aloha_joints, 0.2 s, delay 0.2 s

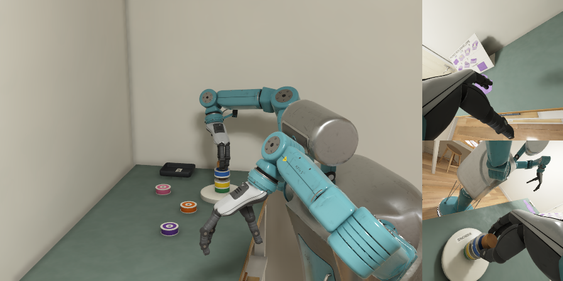R joints 49 131 -53 80 156 -105 -123, 246 -581 119, 0 -1 -100, 9 100 -1, 37, tips 15 20 125, 21 72 126, 4 72 125. L joints 147 44 -81 123 97 -98 80, 454 149 205, 0 0 -100, -100 0 0, 96, tips 15 12 123, 21 -106 124, 4 -106 125. Torso joints 123. Base. Camera 807 1217 773, -27 -92 -29, -96 28 -1
[2.570, 0.772, -1.405, 2.155, 1.694, -1.713, 1.394, 1.00, 0.015, 0.012, 0.123, 0.021, -0.106, 0.124, 0.004, -0.106, 0.125, 0.861, 2.278, -0.930, 1.391, 2.723, -1.827, -2.154, 0.39, 0.015, 0.020, 0.125, 0.021, 0.072, 0.126, 0.004, 0.072, 0.125, 0.123, 0.000, 0.000, 0.000]

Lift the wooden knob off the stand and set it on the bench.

[2.568, 0.772, -1.407, 2.156, 1.692, -1.712, 1.394, 1.00, 0.015, 0.012, 0.123, 0.021, -0.106, 0.124, 0.004, -0.106, 0.125, 1.393, 2.416, -1.085, 1.686, 2.530, -1.386, -1.163, 0.43, 0.015, 0.019, 0.125, 0.021, 0.074, 0.126, 0.004, 0.074, 0.125, 0.123, 0.000, 0.000, 0.000]
